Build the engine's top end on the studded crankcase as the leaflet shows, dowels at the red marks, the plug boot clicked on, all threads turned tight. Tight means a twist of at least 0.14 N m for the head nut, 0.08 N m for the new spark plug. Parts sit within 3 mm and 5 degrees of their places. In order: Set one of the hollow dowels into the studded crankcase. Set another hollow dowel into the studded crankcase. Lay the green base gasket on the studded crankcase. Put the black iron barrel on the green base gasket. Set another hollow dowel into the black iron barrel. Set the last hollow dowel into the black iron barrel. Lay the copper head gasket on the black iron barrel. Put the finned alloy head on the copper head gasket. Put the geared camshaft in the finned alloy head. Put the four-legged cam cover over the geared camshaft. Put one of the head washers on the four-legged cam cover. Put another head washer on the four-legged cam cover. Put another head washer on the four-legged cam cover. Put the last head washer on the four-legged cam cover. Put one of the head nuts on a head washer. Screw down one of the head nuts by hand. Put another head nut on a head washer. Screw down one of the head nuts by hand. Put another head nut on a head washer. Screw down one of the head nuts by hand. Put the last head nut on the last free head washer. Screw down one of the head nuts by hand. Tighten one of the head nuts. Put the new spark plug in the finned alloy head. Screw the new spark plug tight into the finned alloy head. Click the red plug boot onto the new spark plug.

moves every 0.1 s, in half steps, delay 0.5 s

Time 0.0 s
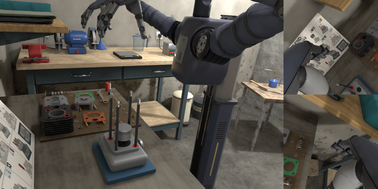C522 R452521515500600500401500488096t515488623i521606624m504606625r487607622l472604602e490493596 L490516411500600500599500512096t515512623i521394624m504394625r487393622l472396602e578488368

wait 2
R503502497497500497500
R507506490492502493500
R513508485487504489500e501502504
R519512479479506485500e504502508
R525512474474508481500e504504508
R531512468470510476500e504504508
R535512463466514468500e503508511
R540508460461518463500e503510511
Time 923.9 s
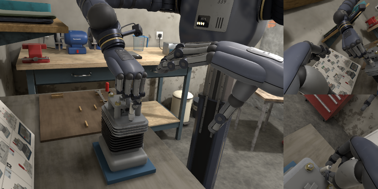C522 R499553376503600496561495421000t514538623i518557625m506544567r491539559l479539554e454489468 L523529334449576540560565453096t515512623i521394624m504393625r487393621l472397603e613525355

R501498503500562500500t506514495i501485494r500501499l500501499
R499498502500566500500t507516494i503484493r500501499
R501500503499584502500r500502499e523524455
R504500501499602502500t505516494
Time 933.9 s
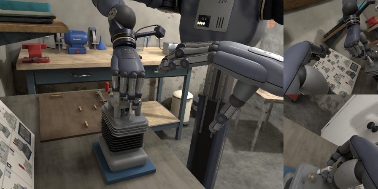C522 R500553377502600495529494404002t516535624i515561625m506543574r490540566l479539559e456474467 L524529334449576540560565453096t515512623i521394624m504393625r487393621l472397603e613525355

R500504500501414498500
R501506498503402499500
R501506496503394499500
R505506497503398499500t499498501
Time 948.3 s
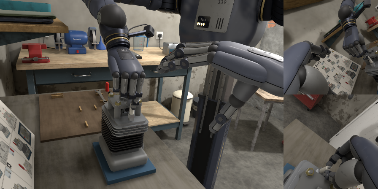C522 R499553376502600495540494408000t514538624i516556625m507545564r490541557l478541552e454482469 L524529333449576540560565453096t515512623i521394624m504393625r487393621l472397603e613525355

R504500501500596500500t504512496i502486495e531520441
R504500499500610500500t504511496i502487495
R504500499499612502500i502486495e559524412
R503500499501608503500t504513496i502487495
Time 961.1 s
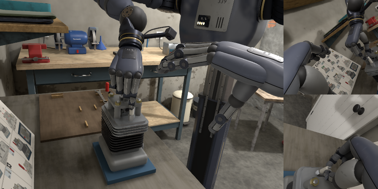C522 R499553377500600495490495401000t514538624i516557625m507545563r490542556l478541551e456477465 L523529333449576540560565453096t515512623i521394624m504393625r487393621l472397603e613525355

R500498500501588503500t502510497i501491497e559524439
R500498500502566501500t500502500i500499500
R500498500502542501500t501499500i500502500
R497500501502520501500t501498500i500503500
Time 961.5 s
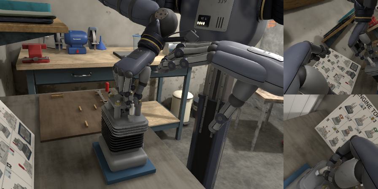C522 R499553377496600496423494436000t515537624i516556625m507545563r490543556l478541551e463482452 L524529334449576540560565453096t515512623i521394624m504393625r487393621l472397603e613525355

R499500502t502498500i500503500
hold
R500500500i499500500
hold
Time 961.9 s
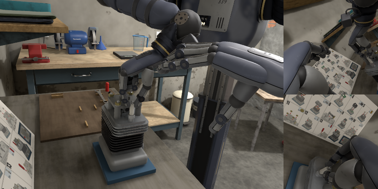C522 R499553376494600499401494488001t513536624i516557625m507545563r490543556l478541551e475487440 L524529333449576540560565453096t515512623i521394624m504393625r487393621l472397603e613525355

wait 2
R500500500500484500500i500499500
R500500500500464500500
R499500502500438500500e459476537
R499500504501416498500
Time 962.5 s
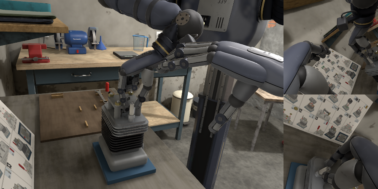C522 R499553377494600500400494493004t515533625i516560625m507545563r490543556l478541551e477488438 L524529333449576540560565453096t515512623i521394624m504393625r487393621l472397603e613525355

R499500504501402498500t500499500i500501500m500500502r500499502l500499501e439470569
R499500504499394497500l500499502
R499498502498390499500i500501500m500500504r500499504l500499503e442478585
R500498500498392499500i500501500m500500504
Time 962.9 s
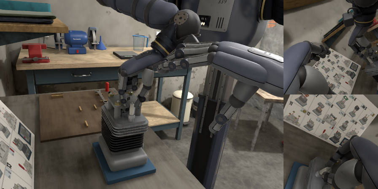C522 R499553376494600499404494474004t515533625i516559625m507545563r490543556l478541551e474487440 L524529333449576540560565453096t515512623i521394624m504393625r487393621l472397603e613525355

R499500502501408498500m500501504
R497500501501424498500t498498500m500500502r500500502l501500502e485470535
R497502501499432497500m499500502e503448509
R496502501499442497500t497496500r500500502
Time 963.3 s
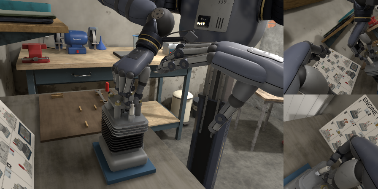C522 R499553377497600496446495416005t516533624i516560625m507545565r490542558l478540553e462481454 L524529334449576540560565453096t515512623i521394624m504393625r487393621l472397603e613525355

R494500498498454499500t497495501m500500502r500500502l500500502e508476496
R497500497500460500500t497494501m500499501e492524506
R496500499500460500500t498494501m500499501r500499501
R496502501501460498500m500499501r500499501l500499501e483578516
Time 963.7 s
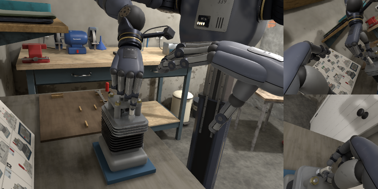C522 R500553377500600495510495401003t516535624i516561625m507545569r490541561l478540555e456476465 L524529334449576540560565453096t515512623i521394624m504393625r487393621l472397603e613525355

R497502501501456498500e486592510
R499504502500440500500t499496501e500604500
R498504499500426500500e517606480
R500504500501414498500
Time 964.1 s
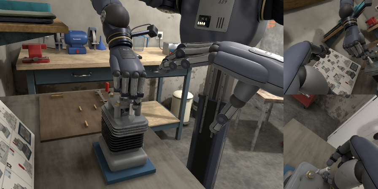C522 R499553376502600495540494408004t515534624i516561625m506545571r490541563l478540557e457471465 L524529333449576540560565453096t515512623i521394624m504393625r487393621l472397603e613525355

R501504498503400499500t500499501
R501504496500394500500t499499501
R503506497500398500500
R505504497502414501500t500507500i500496501m500500503r500500502l501500502
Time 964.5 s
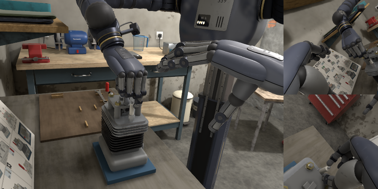C522 R499552376504600496575494434008t514530624i516561625m506544571r490540564l478539558e454490467 L523529334449576540560565453096t515512623i521394624m504393625r487393621l472397603e613525355

R504498499502438501500t501509499e562482436
R501496503502468501500i500495500
R499496502501506503500t501507498i501494498l500500499
R499500502499540502500t500503499i500498499l500500499
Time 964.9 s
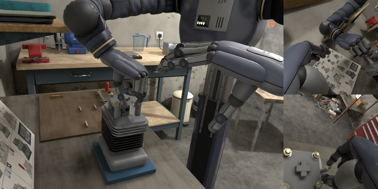C522 R499553376506600499600494501008t514529625i516561625m506544571r490540564l478539558e464500453 L523529334449576540560565453096t515512623i521394624m504393625r487393621l472397603e613525355

R497500503499570502500t500504499l500500499
R495498503500590500500t501503499l500500501e425504586
R497498503500604500500t502507498i501493498m500500499l501500500
R499498502500604500500t503511497i502486496m500500497r500500497l500500498
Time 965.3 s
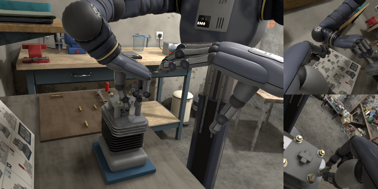C522 R499553376506600502593493537001t515535625i516558626m506543574r490540566l479539560e476499439 L524529333449576540560565453096t515512623i521394624m504393625r487393621l472397603e613525355

R500498500498594499500t503514495i503483493l501500497e454464574
R500500500498586499500t503512496i503485494m500500497r500500497e469418545
R499500502498574499500t502510497i502488496m500500497r500500497l501501497e485394521 Le500500500
R497498501498560499500t503511497m500500497
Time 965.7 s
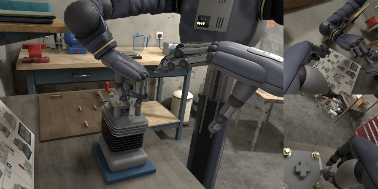C522 R499553376505600500598495482000t514537624i516559626m506544574r490540566l479539559e465500452 L523529334449576540560565453096t515512623i521394624m504393625r487393621l472397603e613525355

R497498501498550499500t503513496i502487495m500500497r500500497l500500498
R497500501500546500500t504510497i502488496m500500497r500500497l500500498
R499500502500548500500t502508497i501491496m500500497l500500498
R501500503500554500500t502507498i500492497m500500497r499501498l500501498
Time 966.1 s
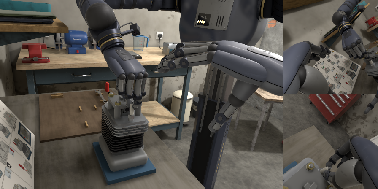C522 R499553376503600496565495424000t514537624i517557625m506544571r490540563l479539557e455491467 L523529334449576540560565453096t515512623i521394624m504393625r487393621l472397603e613524355

R501500503500560500500t502506498
R499498502500564500500t503508498i502488496m500501498l500501499
R499498502500576500500t504513496i503484494r500501499
R500500500500594500500i503483494l500501499e527522448
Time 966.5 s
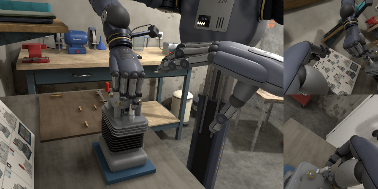C522 R499553376502600495532494405000t514537624i517557626m507544567r491540559l479540553e455475467 L524529333449576540560565453096t515512623i521394624m504393625r487393621l472397603e613525355

R500500500499606502500i502485495m500500499r500501499
R502498501501610503500t502512496r500501499
R502498501502608501500t502511496i502488495e566522416
R500500500502602501500t502509497i502490496r500501499
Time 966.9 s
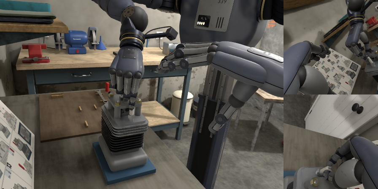C522 R499553377500600494487494401000t515537624i516558626m507545564r490541558l479541552e456478465 L523529333449576540560565453096t515512623i521394624m504393625r487393621l472397603e613525355

R499500502501584503500t501505499i501495499
R499498502502560501500t500501500i499501501r500499500
R499498502500534500500t501499500i499503500
R499500502500514500500t501497500i499504500
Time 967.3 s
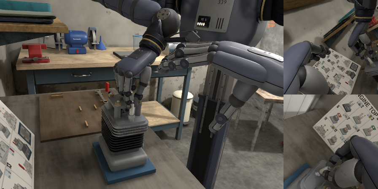C522 R499553376496600496421494439000t515537624i516557626m507545563r490542556l478542551e464484451 L524529333449576540560565453096t515512623i521394624m504393625r487393621l472397603e613525355

Rt501497499i500505499
Rt500496500i499505500m500499505r500499502l500498504
Rt500498500i500503500m500499504r500499506l500499503
Rm500499507r500499505l501498506
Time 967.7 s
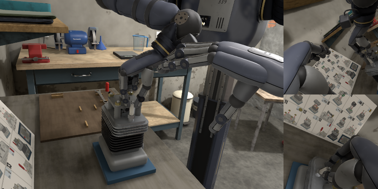C522 R499553376494600499401494490001t514535625i516557626m507545563r490542556l478542551e475489439 L524529333449576540560565453096t515512623i521394624m504393625r487393621l472397603e613525355

Rm500500505l501499504
Rm500500505r500500502l501499504
Rr500500502l500500502
Rm499500502r500500502l500500502
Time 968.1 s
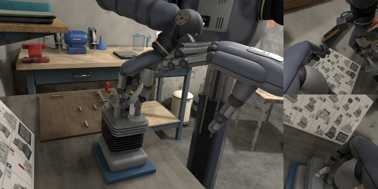C522 R499553377494600499400494493007t515531624i515563626m507544566r490541558l478540553e476490439 L523529334449576540560565453096t515512623i521394624m504393625r487393621l472397603e613525355

Rm499500502r500500502
R500500500500492500500t500501500i500498500r500500502e494490505
R500500500500476500500m500500501r500500502e489484509
R500500500500454500500
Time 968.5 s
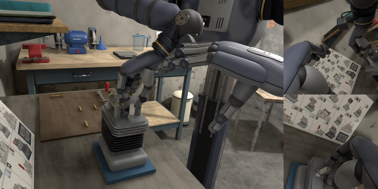C522 R499553377494600500400494493008t515531625i516563626m507543571r490540562l479539558e476490438 L524529334449576540560565453096t515512623i521394624m504393625r487393621l472397603e613525355

R499500502500430500500
R499500504500410500500e441474561
R497498503498400499500
R497498501499394497500e441476580
R499500502501392498500
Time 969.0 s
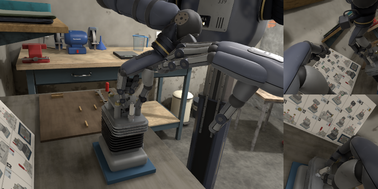C522 R499553376494600499401494485006t515531625i516562626m506543574r490540565l479539560e475488439 L524529333449576540560565453096t515512623i521394624m504393625r487393621l472397603e613525355

R499498502500400500500e462478568
R497500501498414499500
R497502501499424497500t497497500e492460525
R496502501501434498500
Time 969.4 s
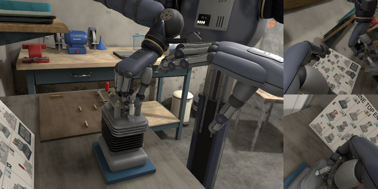C522 R499553376495600496429494430006t515532625i516562626m506543574r490540566l479539560e464483451 L524529334449576540560565453096t515512623i521394624m504393625r487393621l472397603e613525355

R494500498501448498500t497495501
R494500498499458497500t497494501
R496500499498460499500e488536511
R496500499500460500500t497493502e483570514
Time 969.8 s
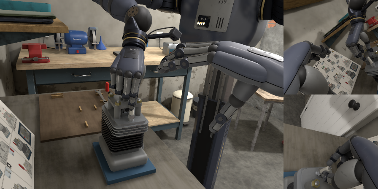C522 R499553377499600495495494400003t517534624i516562626m506543574r490540566l479539560e456478465 L524529334449576540560565453096t515512623i521394624m504393625r487393621l472397603e613525355

R496502501503454499500e486592512
R497504501503440499500e497606501
R497504501501430498500t499495501e512608487
R501504498501422498500e529590461
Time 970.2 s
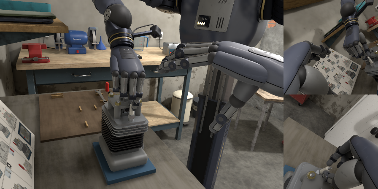C522 R499553376502600495536494407003t516535624i516562626m506543574r490540566l479539560e457471466 L524529333449576540560565453096t515512623i521394624m504393625r487393621l472397603e613525355

R501506498501416498500t499497500
R503506499501420498500t500503499i500497499
R503506499503440499500t500509498i500493498m500500499r500500499l500500499
R503506499503470499500t501515496i502488496m500500497r500500497l500500497
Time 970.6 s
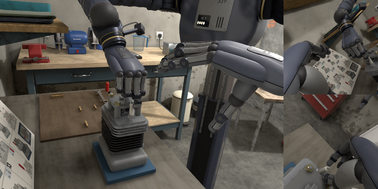C522 R499552376503600496567495426006t514531625i516561626m506543574r490540566l479539560e454489468 L523529334449576540560565453096t515512623i521394624m504393625r487393621l472397603e613525355

R502500501500504500500t502519494i503484494l501500497
R499498504500538500500i503485494m500500497r500500497
R497498503500570500500m500500497r500500497l501501498
R497498503500584500500m500500497l500500498e458484568
